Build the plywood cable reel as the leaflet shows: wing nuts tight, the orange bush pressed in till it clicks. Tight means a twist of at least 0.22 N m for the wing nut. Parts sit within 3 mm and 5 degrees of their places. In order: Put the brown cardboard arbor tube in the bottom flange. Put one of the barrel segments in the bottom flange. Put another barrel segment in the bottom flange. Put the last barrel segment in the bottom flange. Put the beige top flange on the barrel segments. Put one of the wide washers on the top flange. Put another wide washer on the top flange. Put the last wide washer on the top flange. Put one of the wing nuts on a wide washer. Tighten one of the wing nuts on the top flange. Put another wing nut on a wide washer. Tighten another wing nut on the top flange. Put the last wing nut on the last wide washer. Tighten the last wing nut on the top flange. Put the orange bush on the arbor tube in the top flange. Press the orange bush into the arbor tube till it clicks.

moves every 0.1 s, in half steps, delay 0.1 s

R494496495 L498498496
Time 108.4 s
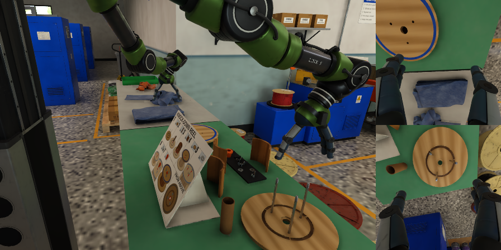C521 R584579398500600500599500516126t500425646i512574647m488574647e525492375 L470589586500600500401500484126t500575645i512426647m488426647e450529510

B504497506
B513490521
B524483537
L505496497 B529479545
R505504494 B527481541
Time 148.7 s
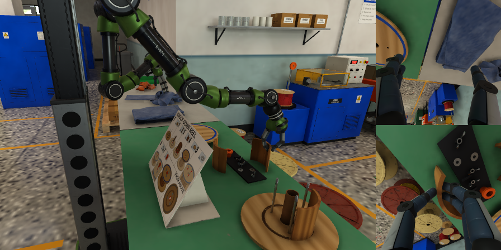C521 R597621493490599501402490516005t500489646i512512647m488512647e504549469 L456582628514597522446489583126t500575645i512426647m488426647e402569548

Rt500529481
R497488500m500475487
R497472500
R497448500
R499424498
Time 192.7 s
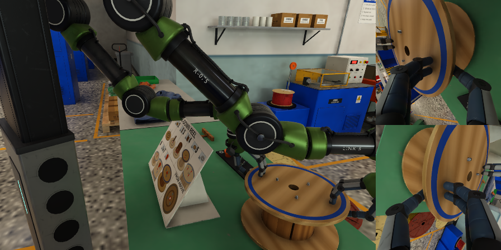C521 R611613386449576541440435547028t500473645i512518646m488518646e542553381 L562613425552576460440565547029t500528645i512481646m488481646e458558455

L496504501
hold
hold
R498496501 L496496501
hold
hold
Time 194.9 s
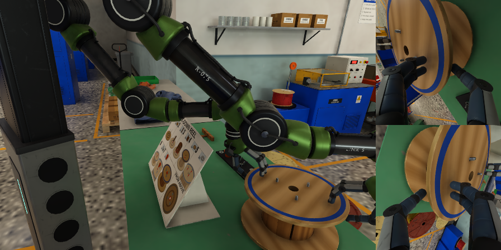C521 R613614385448575541440434546046t500467645i512531646m488531647e544551380 L560614427551576460440565547046t500532646i512469646m488469646e457559455

R528424475 L466426525
R516412485 L478414515
R505424494 L487426506
R499450498 L494452502
hold
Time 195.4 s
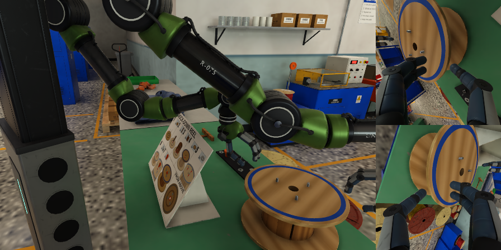C521 R618601381449576540440435547046t500467645i512531646m488531647e550544378 L555601431552576460440565547045t500532646i512469646m488469646e452563458

hold
hold
hold
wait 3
R496498499 L497498497
hold
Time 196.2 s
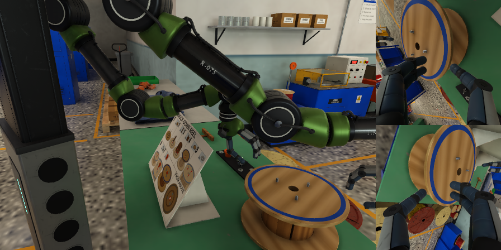C521 R618599381449576541440435546046t500467645i512531646m488531647e550544378 L555599431551576460440565547045t500532646i512469646m488469646e453563458

hold
R496496499
hold
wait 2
R496492499e504488501 L498492501e506490498
R496480499e504476501 L498480501e506478498
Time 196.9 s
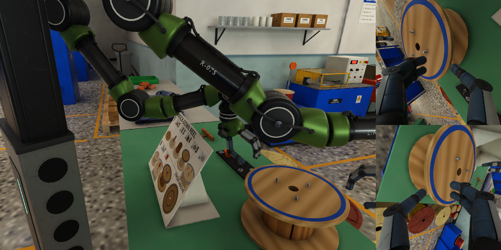C521 R618599381449576541440435546046t500467645i512531646m488531647e550544378 L555599430551576460440565547045t500532646i512469646m488469646e453563457

R496462499e504460501 L498464501e504462499
R496446499e504448501 L496448501e504450499
R496432501e504440501 L496434499e506442498
R496430501e504438501 L496432499e506440498
R496434501e504438501 L496436499e506440498
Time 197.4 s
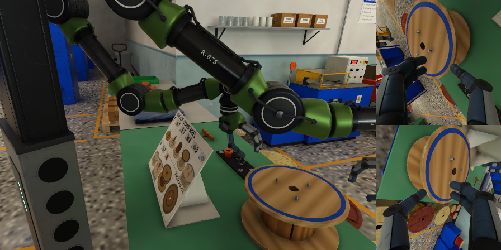C521 R618592381449576541440435547046t500467645i512531646m488531647e550538378 L555592430551576460440565547045t500532646i512469646m488469646e453556457

R496440499e504438501 L496442501e506440498
R497444499e504438501 L498444501e504440499
R496444499e504438501 L498444501e504440499
R496442501e504438501 L496442499e504440499
R496438501e504438501 L496440499e504440499
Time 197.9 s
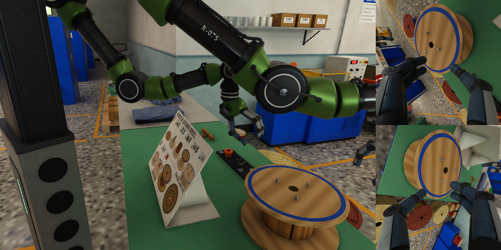C521 R618580381449576540440435547046t500467645i512531646m488531647e550526378 L555580430551576460440565547045t500532646i512469646m488469646e453544457

R496442501e504438501 L496442499e504440499
R496442499e504438501 L496444501e506440498
R496448499e504438501 L496448501e504440499
R496458499e504440501 L498458501e504446499
R496474499
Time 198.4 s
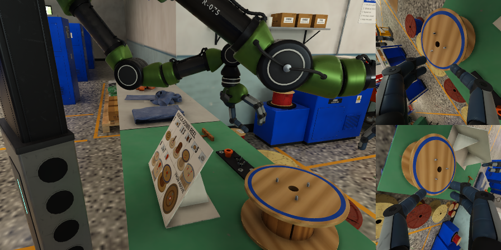C521 R618569381449576540440435547046t500467645i512531646m488531647e550515378 L555569430551576460440565547045t500532646i512469646m488469646e453533457

hold
hold
hold
hold
B503506499
B508516498
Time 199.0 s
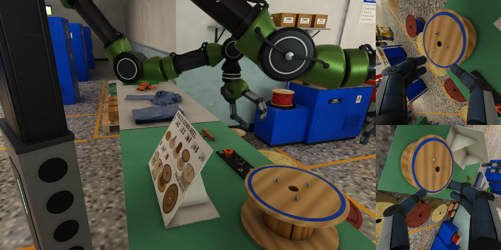C521 R618566381449576541440435546046t500467645i512531646m488531647e550511378 L555566430551576460440565547045t500532646i512469646m488469646e453529457

R494494506 L493496504500500500500 B515529497
B521539496
B525548495
B527553495
B528554495
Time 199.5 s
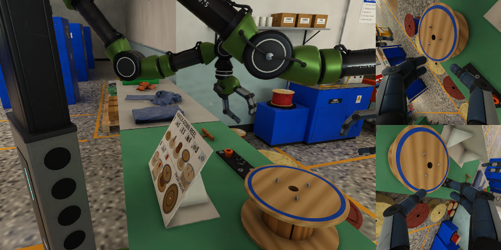C521 R612566396449576541441435547046t500467645i512531646m488531647e543511395 L550566446551576460440565548045t500532646i512469646m488469646e447529475

B527552495
R500500487500500500500 B525548495
R499500490 B521540495
B516530497
B510519498
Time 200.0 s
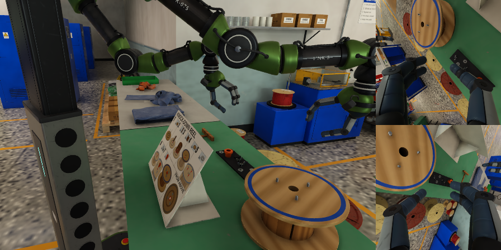C521 R602565422450576542442435549046t500467645i512531646m488531647e534510421 L541566474550576459441565548045t500532646i512469646m488469646e440529503

hold
hold
hold
hold
hold
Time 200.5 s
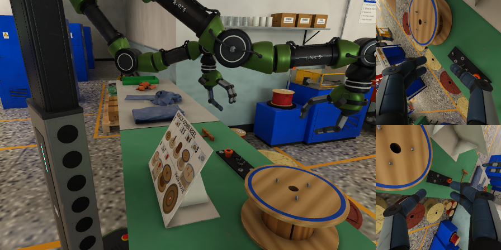C521 R601566426450576542442435549046t500467645i512531646m488531647e533510426 L540566477550576459441565549045t500532646i512469646m488469646e439529508

hold
L494498508
hold
hold
hold
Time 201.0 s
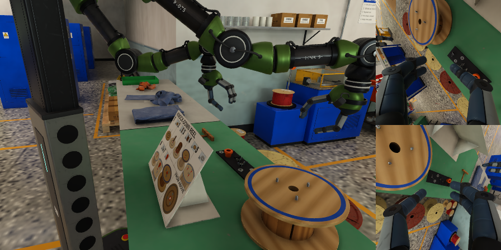C521 R601565427450576542442435549046t500467645i512531646m488531647e533511426 L540566479550576459441565549045t500532646i512469646m488469646e439529509

hold
hold
hold
hold
E491499
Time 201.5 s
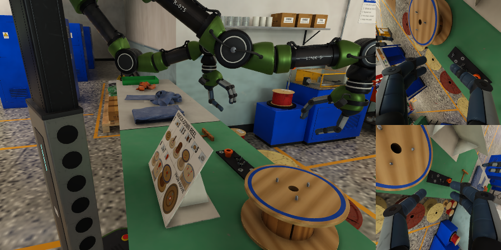C521 R601566426450576542442435549046t500467645i512531646m488531647e533511426 L540566478550576459441565549045t500532646i512469646m488469646e439529509

E468497
E435494
E402491
L497498499 E377489
E365488
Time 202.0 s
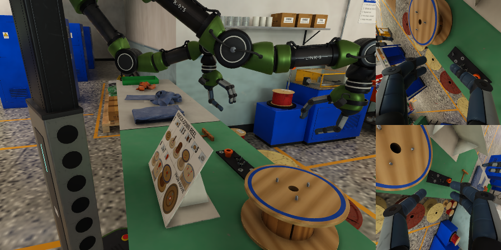C521 R601566426450576542442435549046t500467645i512531646m488531647e533511426 L540566478550576459441565549045t500532646i512469646m488469646e439529509

E368488
E384489
E413492
E448495
hold
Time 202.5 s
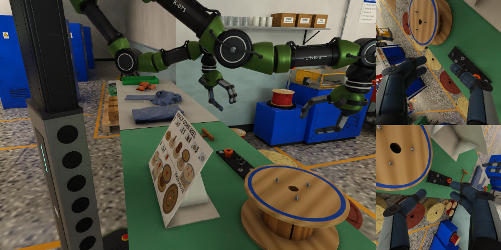C521 R601566426450576542442435549046t500467645i512531646m488531647e533511426 L540566478550576459441565549045t500532646i512469646m488469646e439529509

hold
hold
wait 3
Ri500501500m500501500
Rt500493502i500508502m500508502
Rt500479504i500522504m500522504
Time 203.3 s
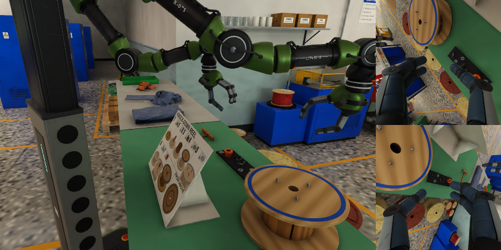C521 R601566426450576542442435549047t500467645i512531646m488531647e533511426 L540566478550576459441565549045t500532646i512469646m488469646e439529509

Rt500465502i500533502m500535502
Rt500466499i500532499m500535498
Rt500476496i500524496m500524496
hold
hold
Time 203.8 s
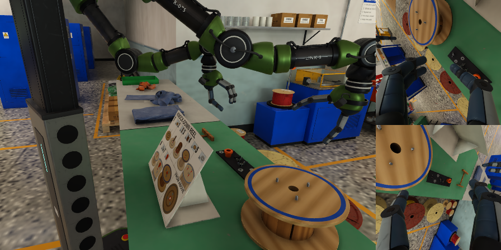C521 R601566426450576542442435549126t500428647i512570648m488572648e533511426 L540566478550576459441565549045t500532646i512469646m488469646e439529509

hold
R492506508499500498500t500505500i500495500m500495500 L476498519500498494500
R486514515497500495500t500512500i500488500m500488500 L453498537502496486500
R476528529494498490500t500512500i500488500 L420496568503494480500
R469538539493498488500t500511499i500489499m500490499 L393494592507492475500
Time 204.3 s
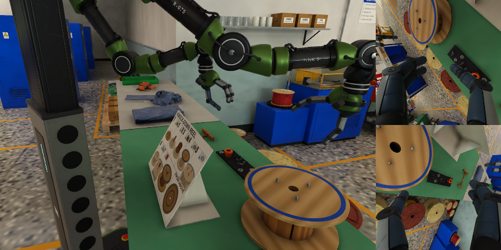C521 R600567427451577541441436549115t500433646i512565647m488565647e531512427 L537566481553574460444567548045t500532646i512469646m488469646e435532510

R461552552490496485500t500511500i500489500m500490500 L374494609509490475500
R457562559488496482500t500511500i500488500m500489500 L364494617512488476500
R456570565489496480500t500512500i500487500m500489500 L361494618515488481500
R453574566487496480500t500511498i500488496m500489499 L363494619520488487500
R453576566487496480500t500511494i500488491m500489495 L363494619523488492500
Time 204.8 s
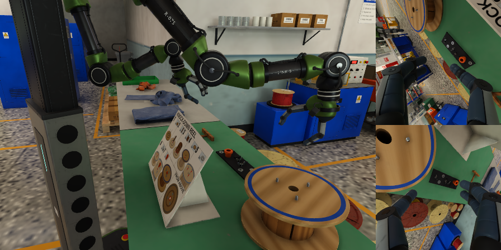C521 R593579438459585534433447552082t500450646i512547646m488550647e519525434 L512565504567568469451571550045t500532646i512469646m488469646e405545517

R453576568487496480500t500512488i500487485m500488490 L363492619526486495500
R453574568487496478500t500513486i500488488m500487485 L363492619529486501500
R453574568487496478500t500512489i500489492m500489488 L363492619531486506500
R453574568487494480500t500511494i500490497m500490493 L365494619532486513500
R453576568487494480500t500510498i500494499m500490498 L365494619533486515500
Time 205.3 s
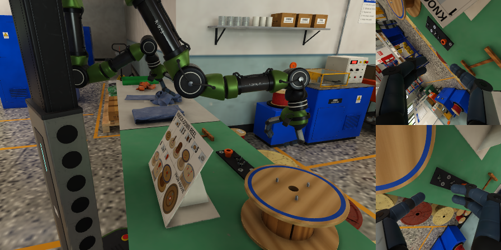C521 R585595452471593524425462554044t500469631i512528631m488531632e503536441 L485563528570571488447562558045t500532646i512469646m488469646e378547519

R453576568487494480500t500506500i500495500m500494500 L365494619536484520500
R453576568487496480500t500505500i500495500m500495500 L365494619538484522500
R453576568487496480500t500501500i500499500m500499500 L365492619536484528500
R455576569487496480500t500503498i500498499m500497499 L367492620532484535500
R455576569485494479500t500502500i500498500m500497500 L367492620528486543500
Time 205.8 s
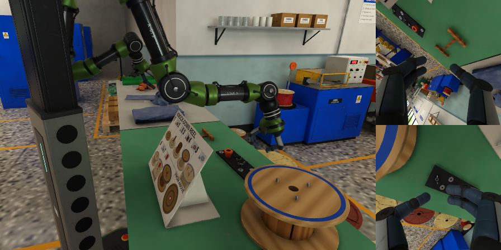C521 R575613467485598513419480555028t500477629i512522631m488523631e487543446 L455562555557581514432536564045t500532646i512469646m488469646e360544511

R455578569485494479500t500503499i500498499m500498499 L369494620523486547500
R455578569485494479500t500505498i500496499m500496499 L368494622513488551500
R454578566486494482500t500500501i500500501m500499500 L368494624505490553500
R457574561488496482500t500499501i500500501 L368494624494492552500
R463568554490496485500 L368494624487494548500
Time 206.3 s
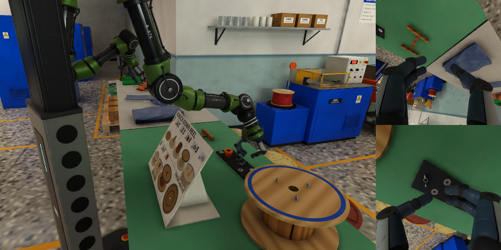C521 R568627479496600503415495553021t500481629i512519630m488519630e482544449 L431561578529592524422509562045t500532646i512469646m488469646e365544506

R473560540493496488500 L368494622492494539500
R483552526496498493500 L372494617501494529500
R491536512497498495500 L390496597508494519500
R493522502 L412496574511496513500
R496510499 L445498545
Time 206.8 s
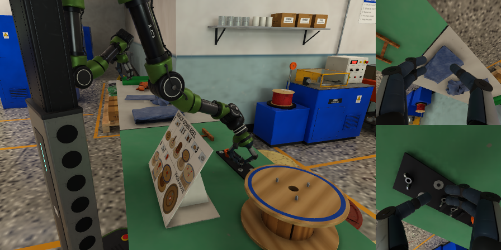C521 R564638486503600498414503551023t500479629i512519631m488520630e483543454 L407560600508597522419493558045t500532646i512469646m488469646e379547510

L471498523
hold
hold
hold
hold
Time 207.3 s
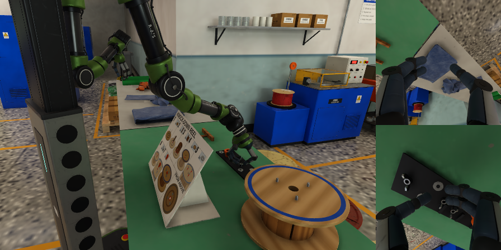C521 R563639486503600498414504551023t500479629i512519631m488520630e483543454 L402560605505597525419489558045t500532646i512469646m488469646e380547511

hold
hold
R501500496 L499500496
L501500496
hold
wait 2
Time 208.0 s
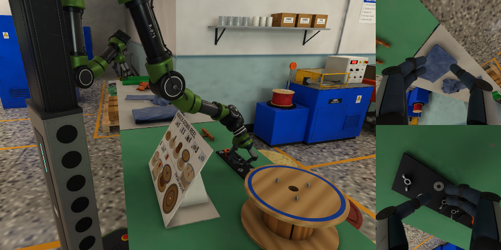C521 R564639485503600498414504551023t500479629i512519631m488520630e483543454 L402560605505597525419489558045t500532646i512469646m488469646e380547511

hold
R496516499
R496534499
R496544499502502501500 L498498499
R498542499
hold
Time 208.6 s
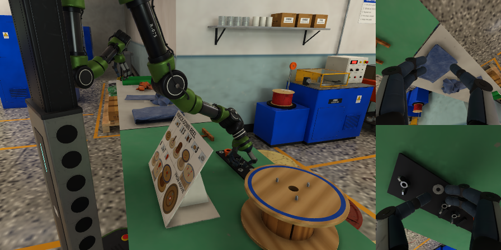C521 R563644485503600498414504551023t500479629i512519631m488520630e486542456 L402560605505597525419489558045t500532646i512469646m488469646e380547511

R499514498500500500500
hold
hold
hold
hold
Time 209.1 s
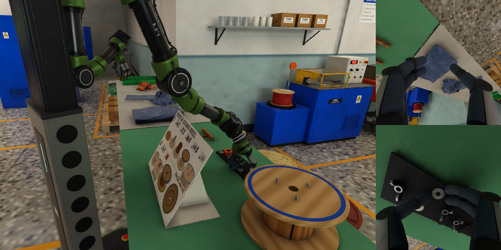C521 R564647485503600498414503552023t500479629i512519631m488520630e489540458 L402560605505597525419489558045t500532646i512469646m488469646e380547511

hold
hold
R500500500
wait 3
Rt500504500i500496500m500496500
Rt500505500i500495500m500495500
Ri500495500
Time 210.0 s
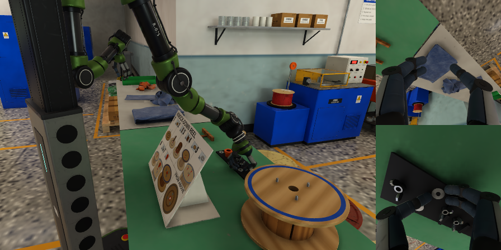C521 R564647486503600498414503552020t500481629i512518631m488518631e489540458 L402560605505597525419489558045t500532646i512469646m488469646e380547511

Rt500505500i500495500m500495500
Rt500505500i500495500m500495500
Ri500495500m500495500
Rt500501500i500499500m500499500
Rt500502498i500498498m500498498
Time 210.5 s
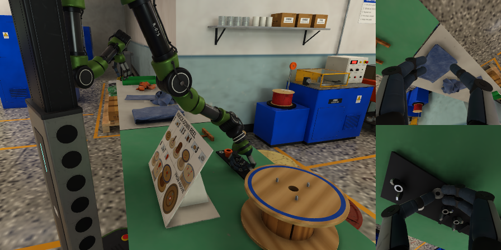C521 R564647486503600498414503552011t500485630i512513632m488513631e489540458 L402560605505597525419489558045t500532646i512469646m488469646e380547511

Rt500505496i500496497m500497497
Rt500506496i500495497m500496497
hold
hold
R499498498
R499488498
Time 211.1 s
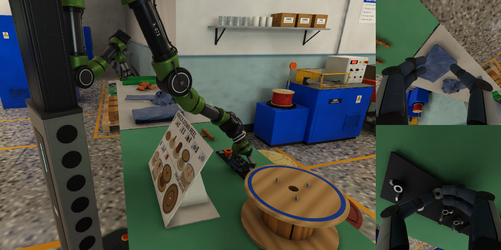C521 R564647486503600498414503552011t500485629i512513631m488513630e489540458 L402560605505597525419489558045t500532646i512469646m488469646e380547511

R499474498
R501446498
R502418492
R511386474
R522366448
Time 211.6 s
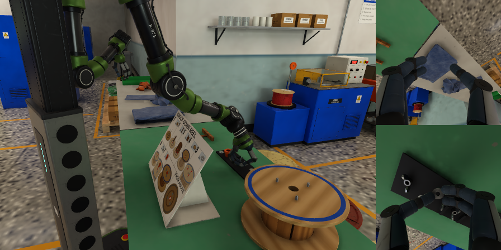C521 R564638485503600498414503552011t500485629i512513631m488513630e484542454 L402560605505597525419489558045t500532646i512469646m488469646e380547511

R538368417
R552382388501500502500
R567406365
R575428350
R579446343499500502500
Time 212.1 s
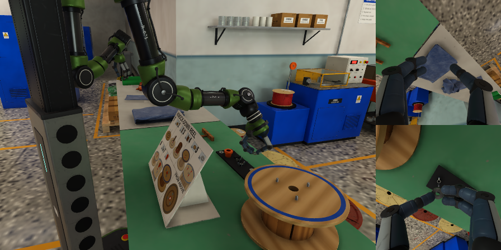C521 R574615466502600500414502552011t500485629i512514631m488513630e477545446 L402560605505597525419489558045t500532646i512469646m488469646e380547511

R579458341
R577464340
R577466342500500500500
R573470348
R569474355499500502500
